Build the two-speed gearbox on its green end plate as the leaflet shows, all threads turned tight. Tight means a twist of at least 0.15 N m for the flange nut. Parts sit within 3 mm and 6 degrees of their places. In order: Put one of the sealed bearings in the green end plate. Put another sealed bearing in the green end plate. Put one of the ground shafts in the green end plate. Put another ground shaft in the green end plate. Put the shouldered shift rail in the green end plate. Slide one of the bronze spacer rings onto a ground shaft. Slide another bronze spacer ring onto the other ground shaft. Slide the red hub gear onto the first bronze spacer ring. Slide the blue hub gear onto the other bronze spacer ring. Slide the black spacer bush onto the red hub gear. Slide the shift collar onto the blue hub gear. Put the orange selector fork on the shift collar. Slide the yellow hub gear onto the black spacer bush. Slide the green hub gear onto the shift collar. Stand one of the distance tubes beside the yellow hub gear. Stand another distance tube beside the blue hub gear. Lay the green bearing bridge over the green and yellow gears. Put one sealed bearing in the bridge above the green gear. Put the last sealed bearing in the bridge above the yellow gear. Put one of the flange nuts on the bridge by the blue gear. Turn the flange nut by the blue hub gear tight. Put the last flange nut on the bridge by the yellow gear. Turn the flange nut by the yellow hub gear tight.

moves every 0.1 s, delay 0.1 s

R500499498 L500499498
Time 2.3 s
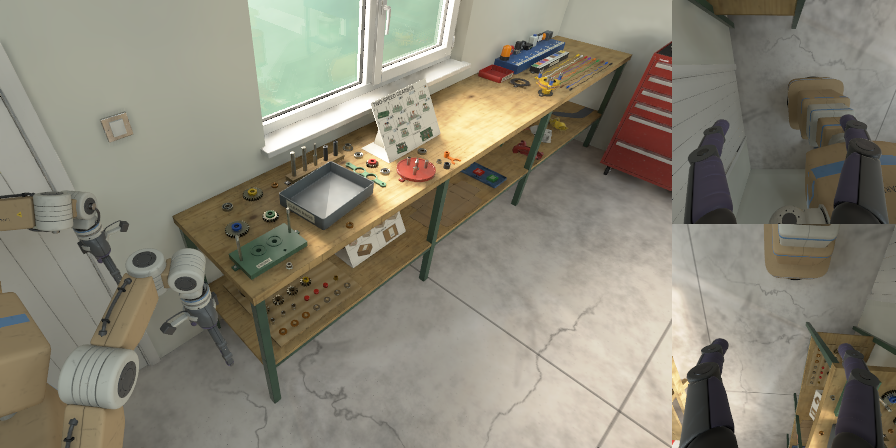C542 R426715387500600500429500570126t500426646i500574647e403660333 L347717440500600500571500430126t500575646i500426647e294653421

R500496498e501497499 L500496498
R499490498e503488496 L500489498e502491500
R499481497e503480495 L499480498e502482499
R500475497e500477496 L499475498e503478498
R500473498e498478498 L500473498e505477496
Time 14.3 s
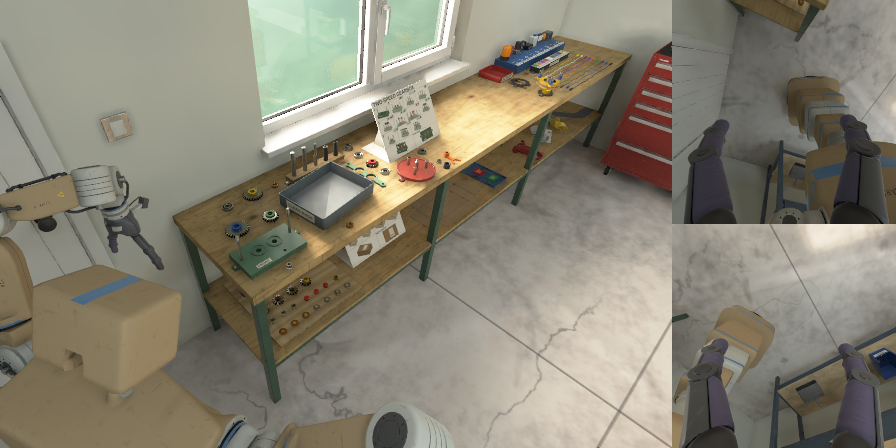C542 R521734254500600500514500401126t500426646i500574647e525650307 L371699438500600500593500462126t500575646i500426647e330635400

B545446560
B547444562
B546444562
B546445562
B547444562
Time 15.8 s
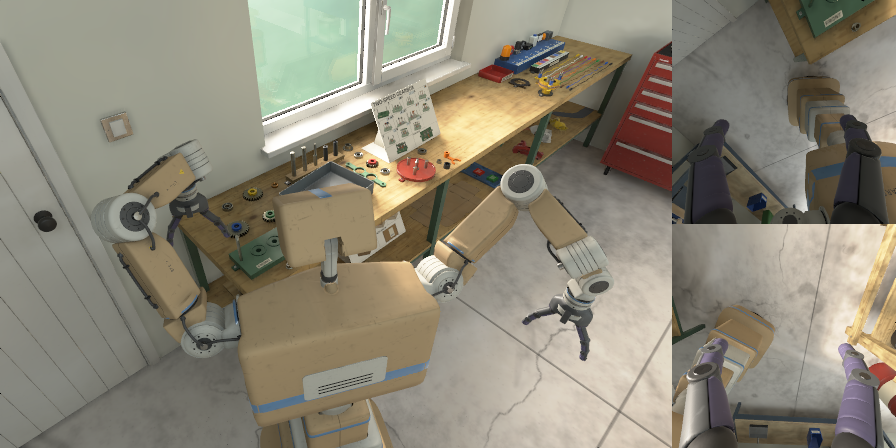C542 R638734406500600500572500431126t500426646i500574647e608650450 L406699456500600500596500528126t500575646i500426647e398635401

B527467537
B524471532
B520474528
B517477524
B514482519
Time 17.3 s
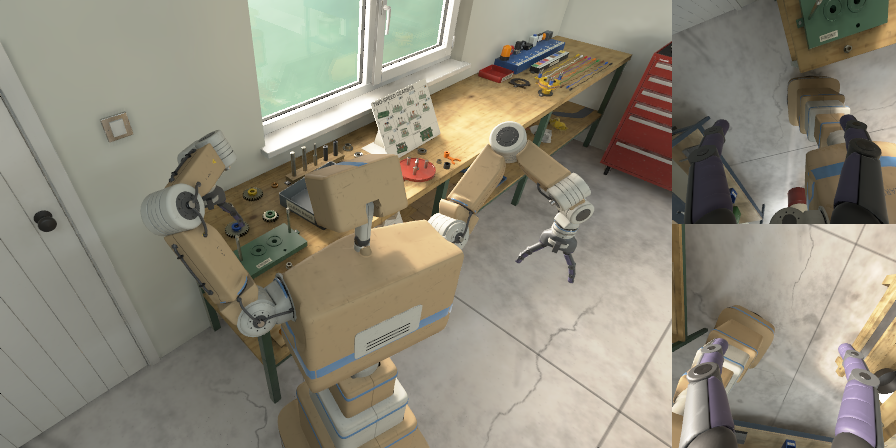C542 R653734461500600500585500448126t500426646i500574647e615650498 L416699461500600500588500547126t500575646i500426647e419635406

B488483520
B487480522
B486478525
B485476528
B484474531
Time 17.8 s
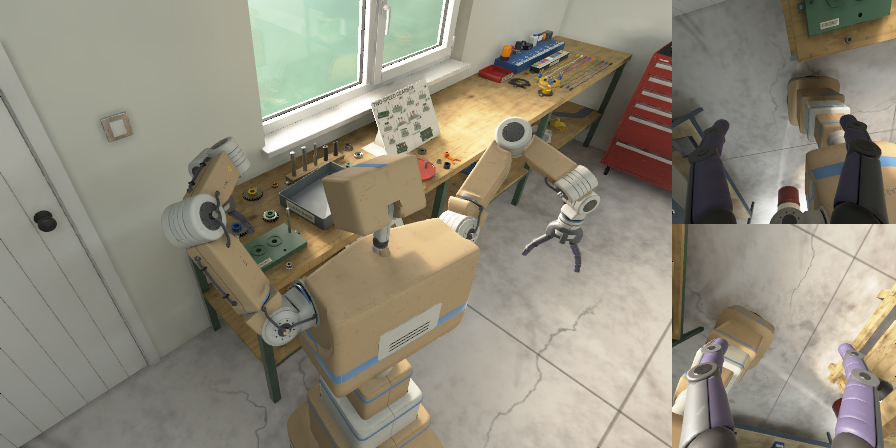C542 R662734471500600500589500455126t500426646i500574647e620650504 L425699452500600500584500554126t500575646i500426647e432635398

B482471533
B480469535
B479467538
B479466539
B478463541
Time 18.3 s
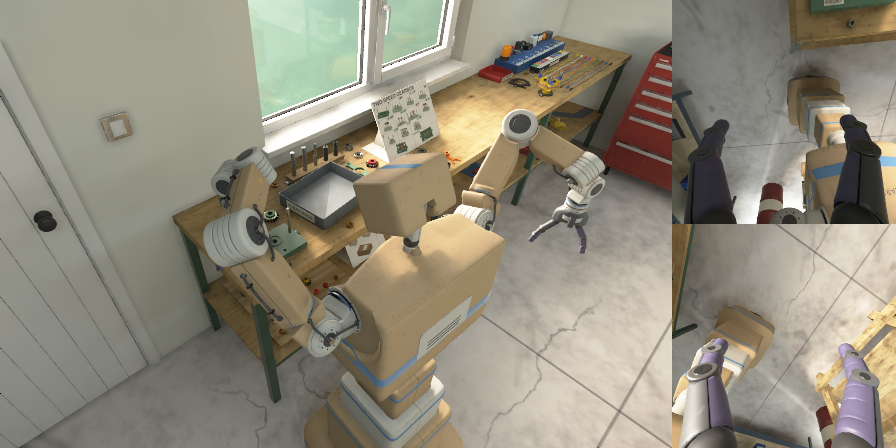C542 R673734488500600500594500467126t500426646i500574647e628650517 L441699440500600500576500565126t500575646i500426647e455635386

B476460545
B475460546
B475459547
B474457548
B473456550
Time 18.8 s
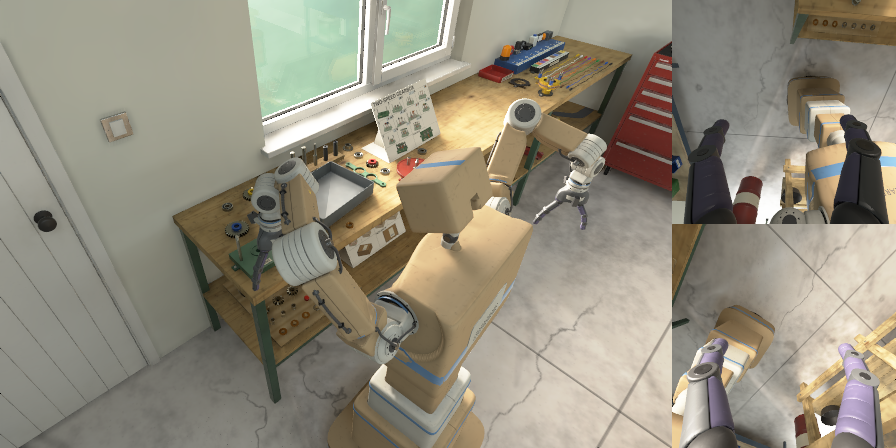C542 R685734514500600500599500483126t500426646i500574647e636650534 L465699426500600500564500577126t500575646i500426647e488635376

B473455552
B471452555
B471452554
B471451555
B470449557
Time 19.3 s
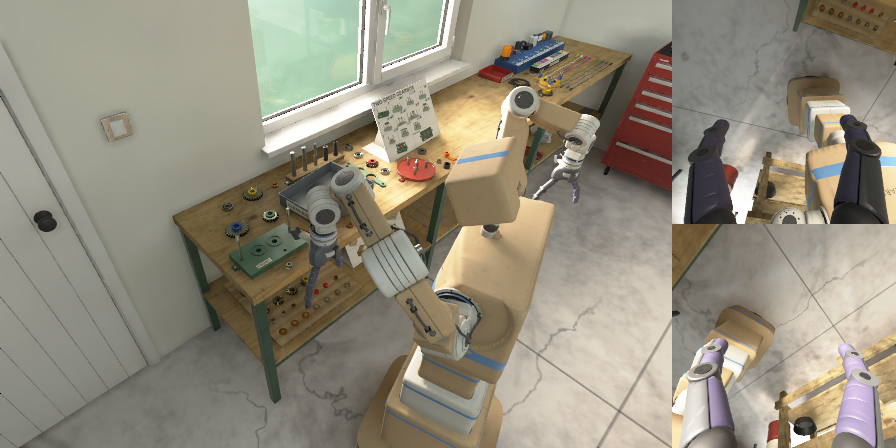C542 R693734546500600500600500503126t500426646i500574647e640650556 L494699416500600500548500588126t500575646i500426647e527635372

B470449557
B469448559
B469448559
B469449557
B469449558
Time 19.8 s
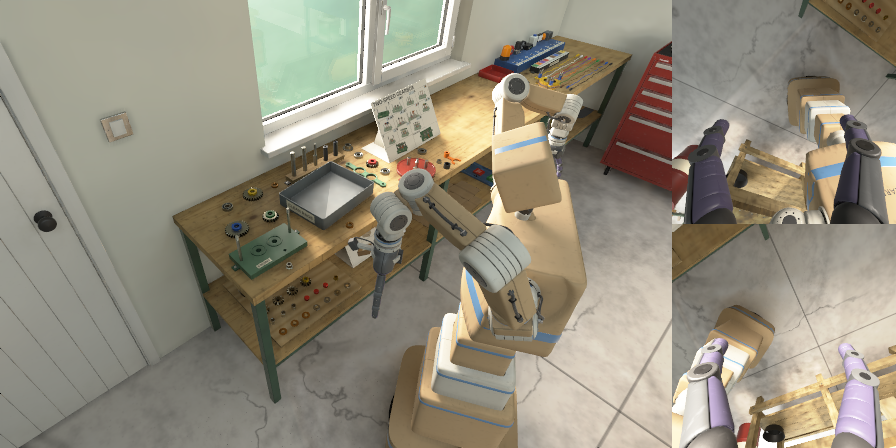C542 R694734583500600500597500525126t500426646i500574647e641650581 L529699412500600500527500596126t500575646i500426647e571635376

B469447560
B469447560
B469447559
B469448559
B470450557
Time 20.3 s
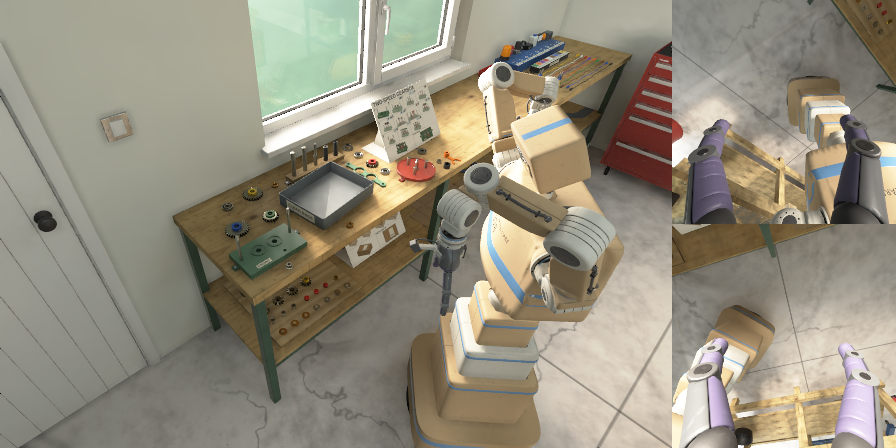C542 R687734619500600500589500546126t500426646i500574647e635650605 L564699415500600500505500600126t500575646i500426647e613635390

B469449557
B470450556
B472452554
B471451555
B472454553
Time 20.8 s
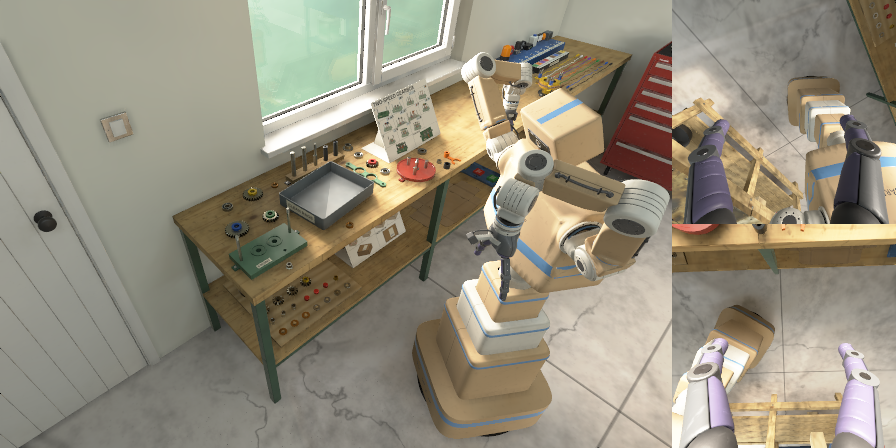C542 R673734651500600500577500564126t500426646i500574647e625650627 L597699426500600500483500599126t500575646i500426647e650635412

B473455551
B473455550
B474458548
B475459547
B476461545
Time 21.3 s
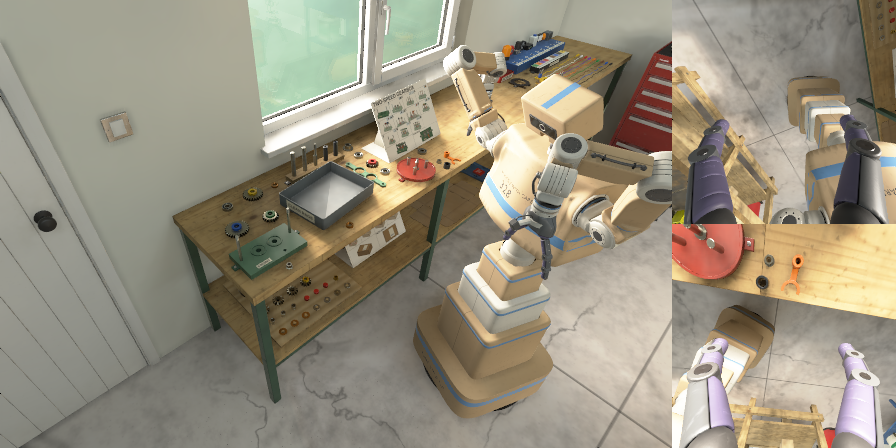C542 R654734678500600500563500578126t500426646i500574647e612650644 L623699442500600500464500593126t500575646i500426647e678635438

B477462543
B478464541
B479466538
B480468537
B482470534
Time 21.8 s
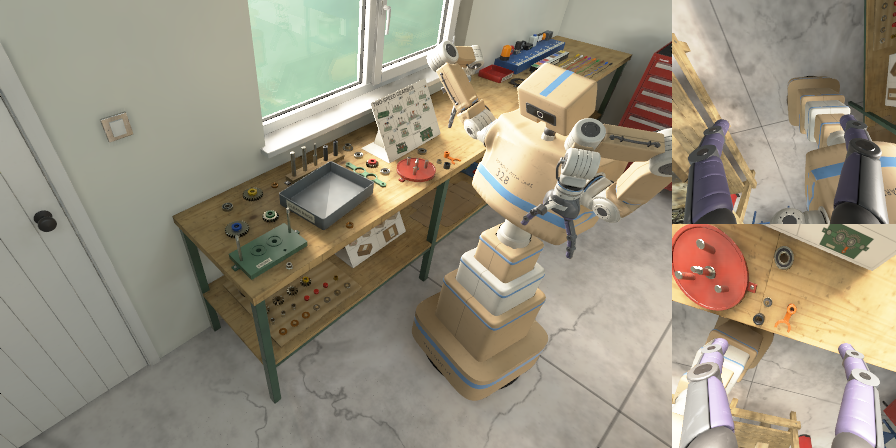C542 R635734696500600500549500587126t500426646i500574647e599650656 L643699459500600500449500586126t500575646i500426647e698635464

B482472532
B483474530
B485476528
B487479525
B488481522
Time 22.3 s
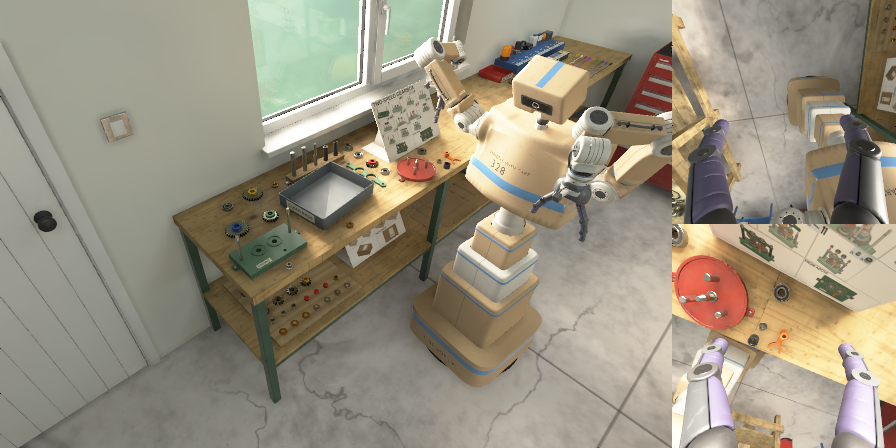C542 R619734708500600500538500592126t500426646i500574647e588650664 L655699473500600500439500580126t500575646i500426647e709635485

B489484518
B491486516
B493488513
B494490511
B496494508
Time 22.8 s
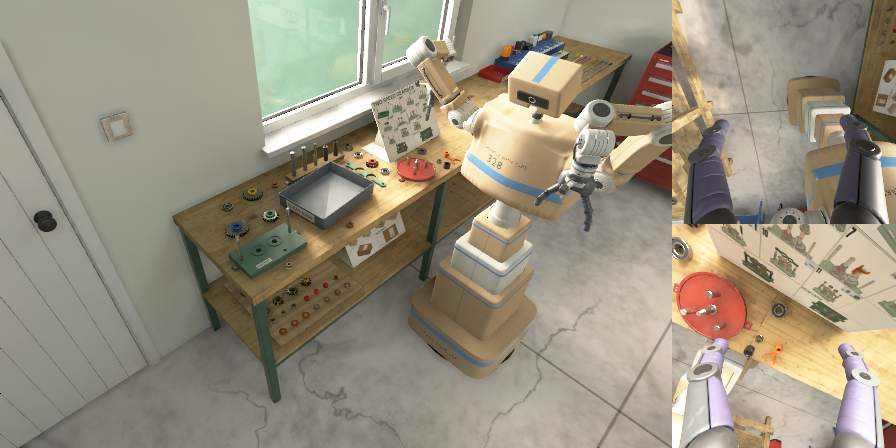C542 R609734713500600500532500595126t500426646i500574647e582650668 L662699482500600500434500575126t500575646i500426647e714635497

B497496505
hold
hold
hold
R501508499t500505500i500494500
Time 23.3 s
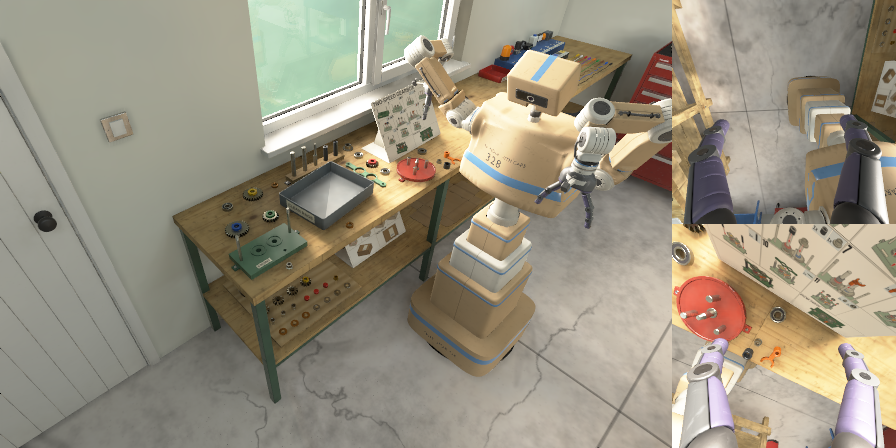C542 R607734715500600500530500595126t500426646i500574647e580650668 L663699484500600500433500574126t500575646i500426647e716635500

R502519498t500512500i500488500
R502530497t500512500i500489500
R501540495500499500500t500510500i500489500e486526515
R501549494t500507500i500489500e484535519
R502551494t500505500i500489500e486538519
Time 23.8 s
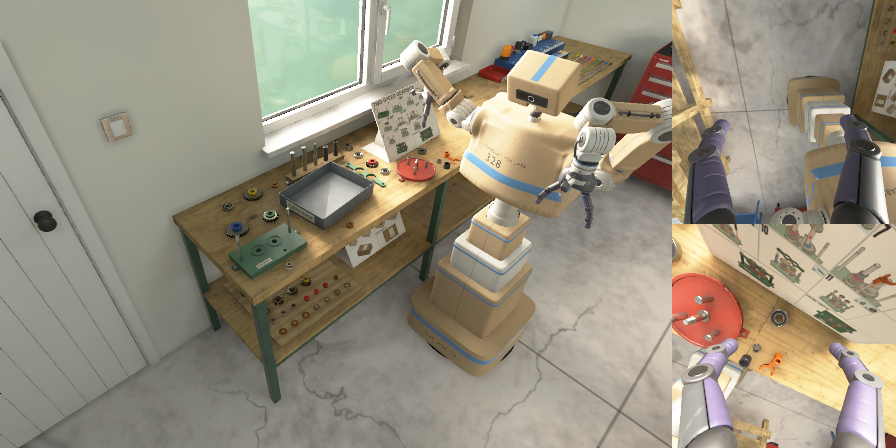C542 R607747713500600500530500595106t500438646i500561647e576657673 L663699484500600500433500574126t500575646i500426647e716635500

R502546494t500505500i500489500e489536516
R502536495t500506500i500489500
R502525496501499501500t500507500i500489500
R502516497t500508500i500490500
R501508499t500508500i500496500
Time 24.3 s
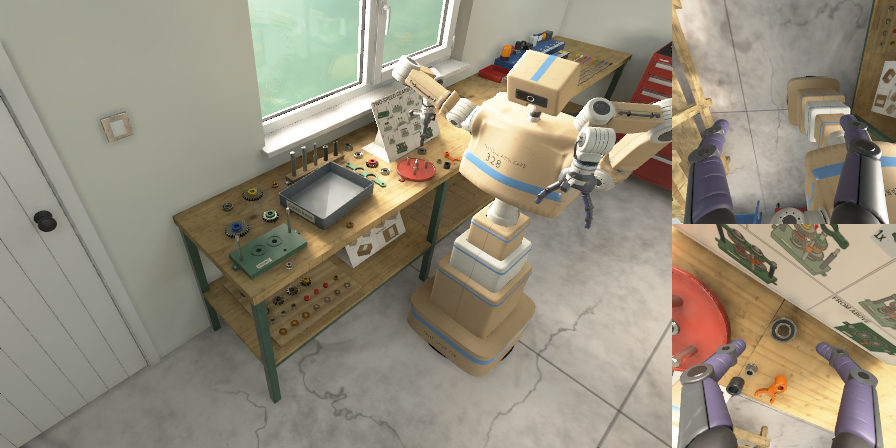C542 R607770710500600500529500596080t500448646i500545647e571673681 L663699484500600500433500574126t500575646i500426647e716635500

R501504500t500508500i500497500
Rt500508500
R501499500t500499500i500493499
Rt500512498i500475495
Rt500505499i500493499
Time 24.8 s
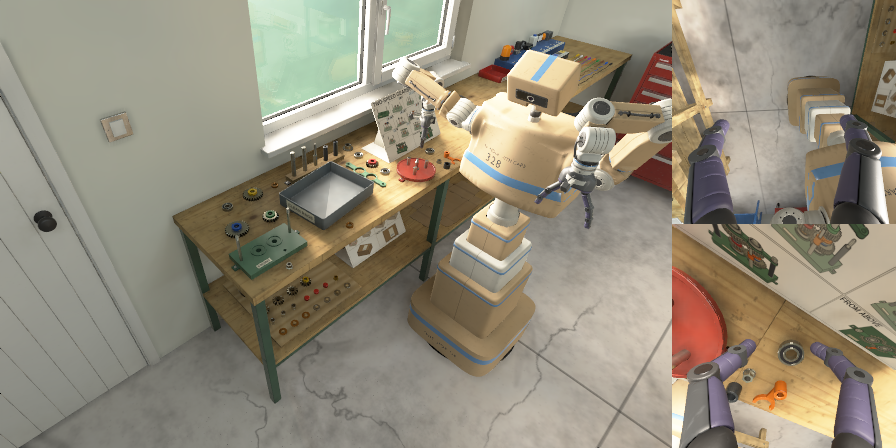C542 R607773710500600500529500596063t500459647i500538647e572674682 L663699484500600500433500574126t500575646i500426647e716635500

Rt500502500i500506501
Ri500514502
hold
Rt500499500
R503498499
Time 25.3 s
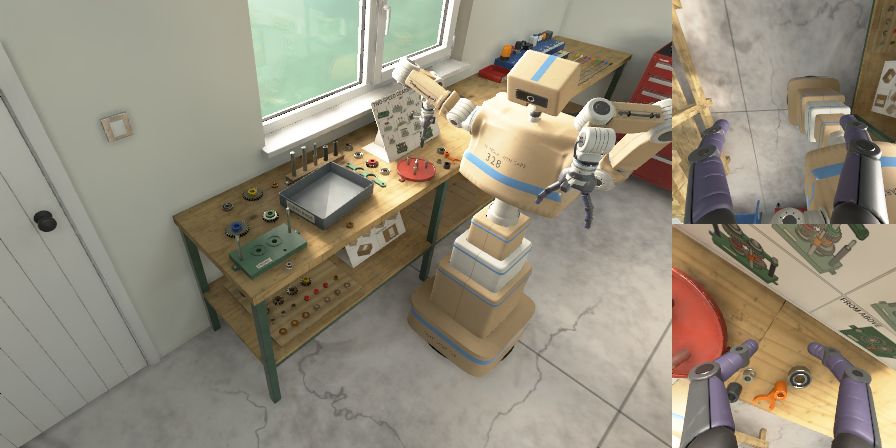C542 R607773710500600500529500596059t500461646i500537647e572674682 L663699484500600500433500574126t500575646i500426647e716635500

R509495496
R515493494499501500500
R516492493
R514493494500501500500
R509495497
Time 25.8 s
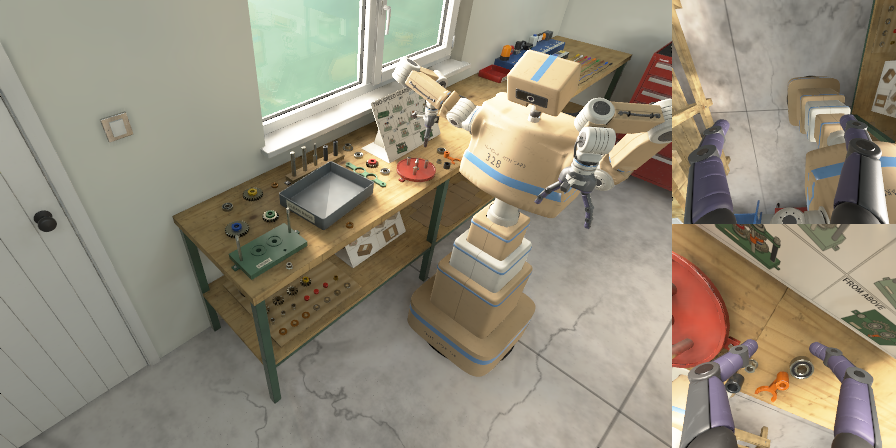C542 R612771708500600500530500595061t500461646i500538647e572675684 L663699484500600500433500574126t500575646i500426647e716635500

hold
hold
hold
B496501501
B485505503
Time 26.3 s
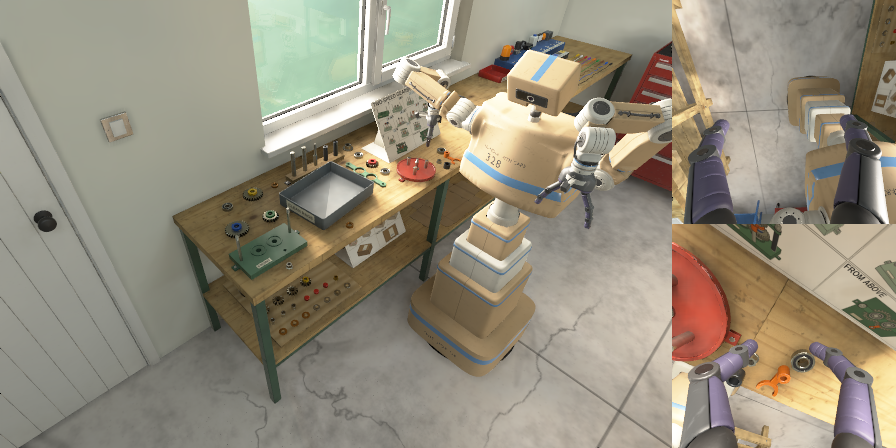C542 R614770707500600500530500595061t500461646i500538647e573676684 L663699484500600500433500574126t500575646i500426647e716635500

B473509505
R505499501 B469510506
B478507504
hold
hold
